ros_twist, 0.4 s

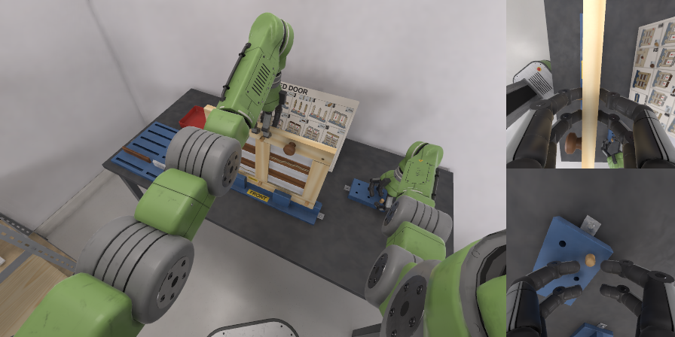R 491 -541 757, 1 14 -99, -100 6 0, 24, tips 19 -20 130, 18 20 130, -18 20 131, -18 -19 130. L 622 -129 1056, 0 0 -100, 81 -58 0, 15, tips 18 15 145, 18 -16 146, -18 -16 146, -18 15 146. Base. Head -9 52. Camera 111 -15 1530, 61 -9 -79, -15 -99 0

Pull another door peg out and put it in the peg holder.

right_twist: {linear: {x: -0.037, y: 0.052, z: 0.131}, angular: {x: -0.40, y: -0.02, z: 0.00}}
right_gripper: {position: 0.025}
right_thumb: {thumb_x: 0.000, thumb_y: 0.000, thumb_z: 0.000}
right_index: {index_x: 0.000, index_y: 0.000, index_z: 0.000}
right_middle: {middle_x: 0.000, middle_y: 0.000, middle_z: 0.000}
right_ring: {ring_x: 0.000, ring_y: 0.000, ring_z: 0.000}
left_twist: {linear: {x: 0.000, y: 0.000, z: 0.000}, angular: {x: 0.00, y: 0.00, z: 0.00}}
left_gripper: {position: 0.000}
left_thumb: {thumb_x: 0.000, thumb_y: 0.000, thumb_z: 0.000}
left_index: {index_x: 0.000, index_y: 0.000, index_z: 0.000}
left_middle: {middle_x: 0.000, middle_y: 0.000, middle_z: 0.000}
left_ring: {ring_x: 0.000, ring_y: 0.000, ring_z: 0.000}
cmd_vel: {linear: {x: 0.000, y: 0.000}, angular: {z: 0.000}}
head: {pan: 0.00, tilt: 0.00}
